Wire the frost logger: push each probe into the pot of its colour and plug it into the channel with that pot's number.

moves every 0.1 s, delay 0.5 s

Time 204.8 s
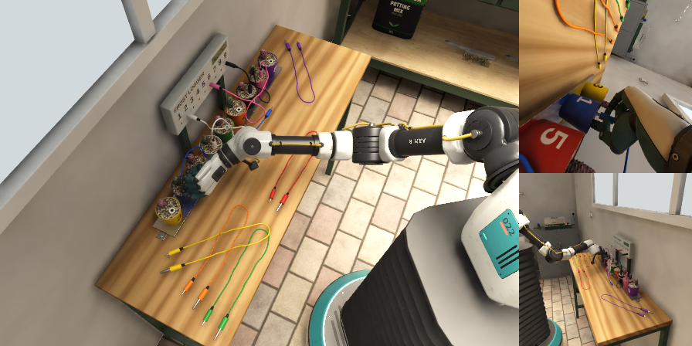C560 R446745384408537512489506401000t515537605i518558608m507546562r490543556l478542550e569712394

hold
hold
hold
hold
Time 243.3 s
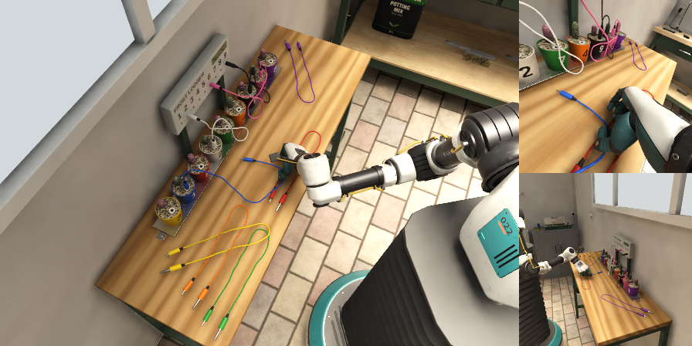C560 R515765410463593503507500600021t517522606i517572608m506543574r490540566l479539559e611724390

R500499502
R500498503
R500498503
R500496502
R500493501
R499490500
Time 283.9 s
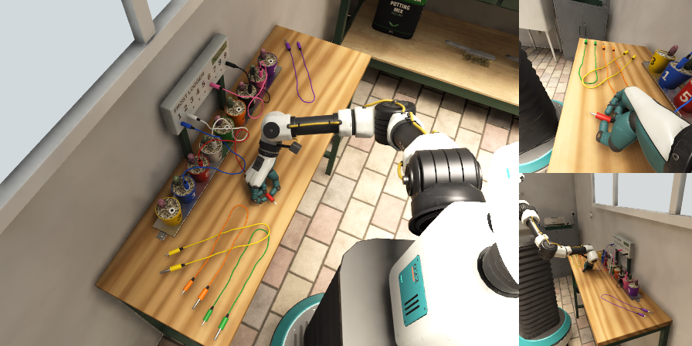C560 R506768385528590466423500436004t518533607i518560608m506544575r490540566l479539560e582698401

Rt502520489i504483489m500500497l501500497
Rt502518490m500500497r500500497l501500497
Rt502519489i504482489m500500497r500500497l501500497
Rm500500497
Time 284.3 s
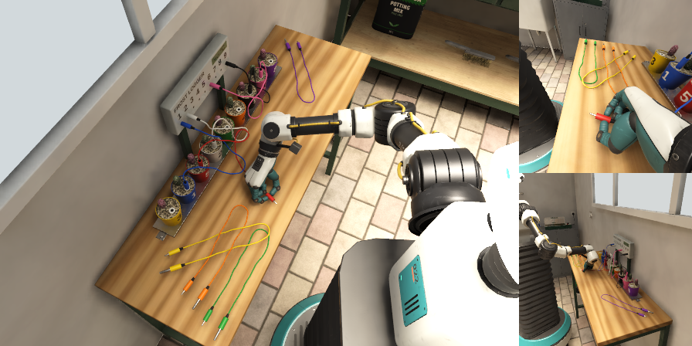C560 R506768385528590466423500436002t518533606i519557607m506544574r490540566l479539559e582698401

Rm500500497r500500497l500500498
hold
R501496499t502519488i504482488m500500497r500501497l500501498
R501487499
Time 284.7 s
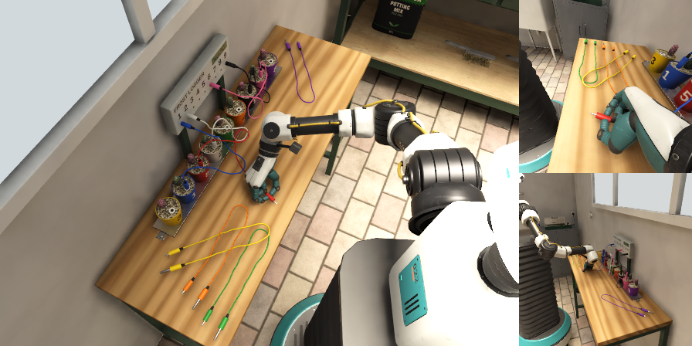C560 R506768385528590466423500436000t518535605i519556607m506544570r490540562l479539556e582698401

R499479500501501500500t502518489i504483488m500500497l500501498
R498475501502502499500t501513493i503487492m500500497r499501498
R496475503505504496500t501509495i502491495l500501498
R492477508509507493500t501508495m500501498l500501499
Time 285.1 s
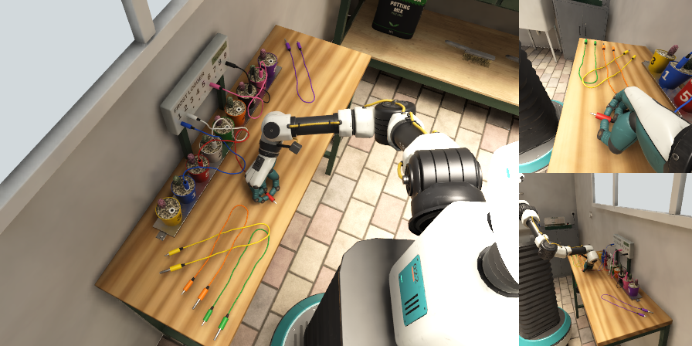C560 R507767385528590466423500436000t518536606i519556608m506544566r491540558l479540553e582697401

R488478513513511490500r500502499
R486478516515514489500m500501500l500501500
R485478517517517489500
R486479517518518490500
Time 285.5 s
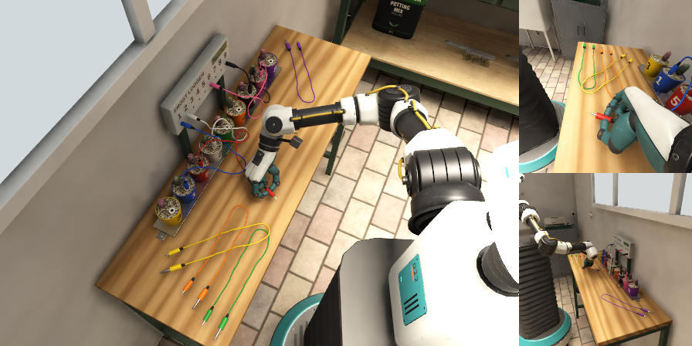C560 R506759386529590469421504438000t518536606i519556608m506544563r490541556l479541551e583687407

R488481516517519492500t501510495
R488481516517520493500t501512494i502489493
R489481515517521495500t501511494
R490482514517521496500
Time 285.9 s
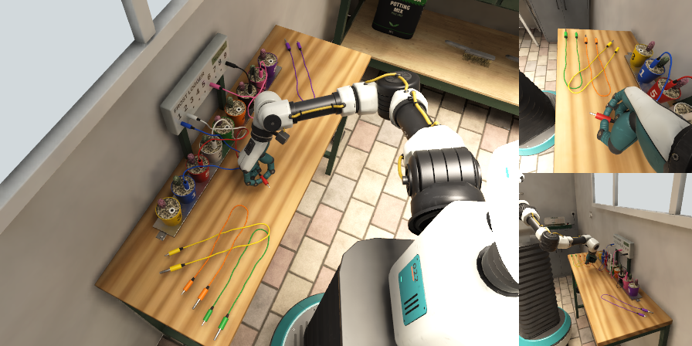C560 R501750393538591481414528458000t518535606i519556608m506545562r490543555l478542551e580683409

R492483514517521498500t501514493i503487492
R492484514517521499500t501516491i503485490
R493485513517521501500t502518490i504483489
R494485512517522502500t502519488i504482487
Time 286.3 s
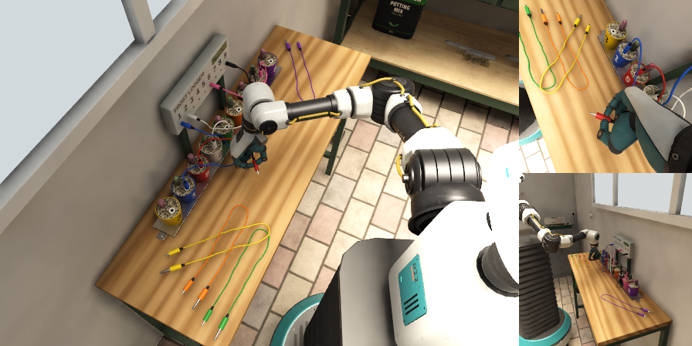C560 R496742401543590492410543493000t518535606i519556607m506545562r490543555l478542551e577688407

R495485512517521503500
R496486512516521505500
R497488511516520506500
R498488510517520507500
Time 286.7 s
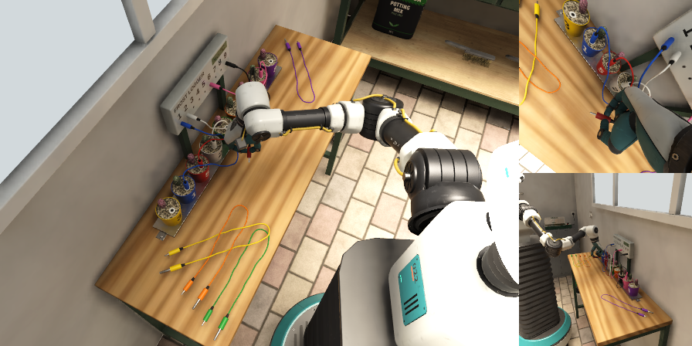C560 R492736408543590500414541531000t518536606i519556608m506545562r490543555l478542551e571698400

R498488510517520508500
R499488509517519509500
R500489509517518511500
R501490509517518512500
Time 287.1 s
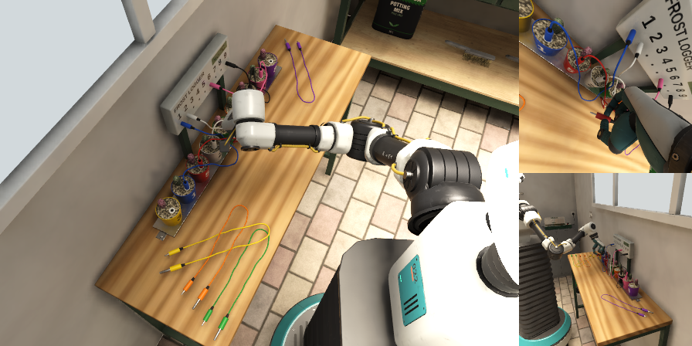C560 R490731414537592508427524564000t518536606i519556608m506545562r490543555l478542551e565708391

R502490508517517513500
R502490508517517513500
R502490507517516514500
R502491507517514515500
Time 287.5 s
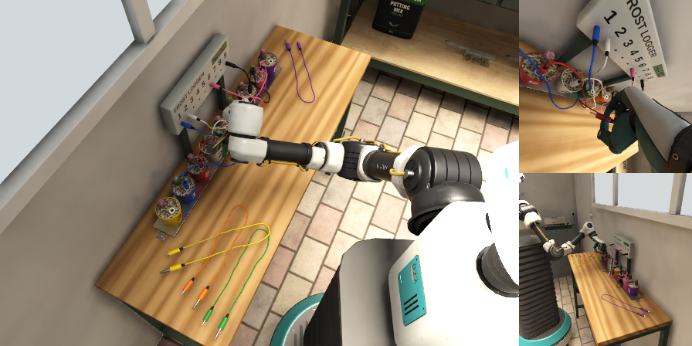C560 R489726419527594523450493586000t518536606i519556608m506545562r490543555l478542551e561715381

R503492506518514516500t502515491i503485490
R503492506518513516500t501511494i502489493m500501499r500501499l500500499
R503492506518512517500t501508496i502491495
R503493506518511518500
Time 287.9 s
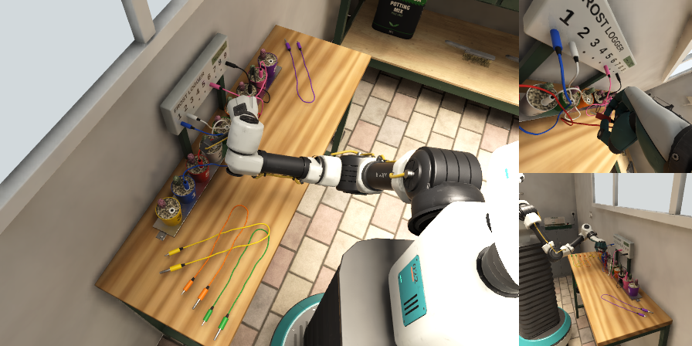C560 R489722423517591538473467591000t518536606i519556608m506545562r490543555l478542551e560719374

R501494508518510518500m500499500r500500501l501500501
R496495510518510518500
R484496514514508514500
R469499518508504508500
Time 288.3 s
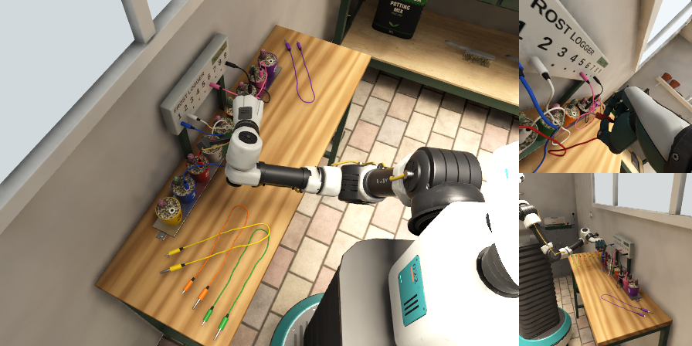C560 R490719427505581558501442581001t518535606i521556608m506546562r490544555l478542550e562722370

R463501518
R469502514t501509495i500490494m500500501
R481501508t502511493i501488492
R493499503t502514492i502487491
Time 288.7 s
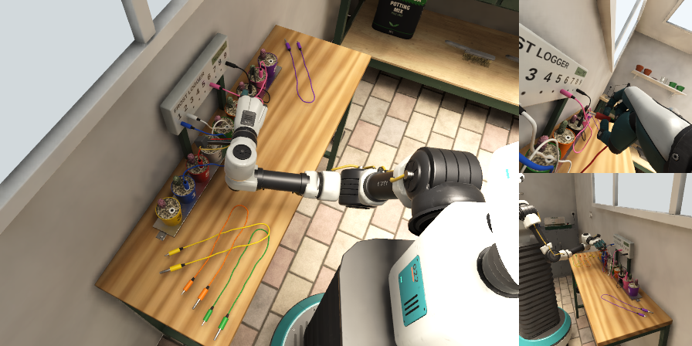C560 R487717432497565576527428564000t518535606i520556608m506545562r490544556l478542551e559722368

Rt502513493i503488492
Rt501508496i502492495m500500499r499500499
R501498499
hold
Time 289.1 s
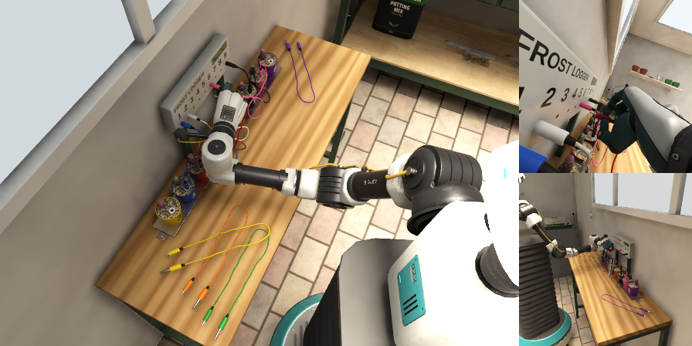C560 R474718439496563577530427561000t519535606i519556608m506545562r490544556l478542551e546718367

R501499500m500500501
R501499501500499500500
hold
hold
